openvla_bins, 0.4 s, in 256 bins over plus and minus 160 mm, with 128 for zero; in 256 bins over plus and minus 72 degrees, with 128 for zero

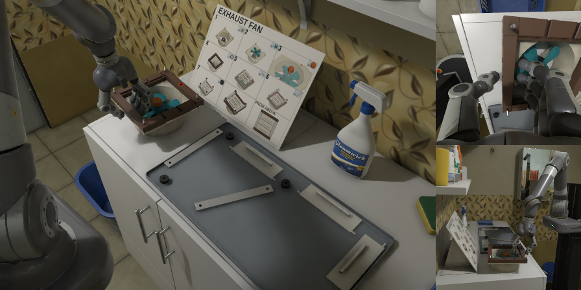R -265 -112 1119, 11 62 77, 79 -53 31, 36, tips 0 -31 175, 30 29 178, 0 29 178, -30 28 178. Camera 809, -2 -70 -71

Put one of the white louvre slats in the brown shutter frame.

128 107 107 128 128 128 61 128 128 128 128 128 128 128 128 128 128 128 128
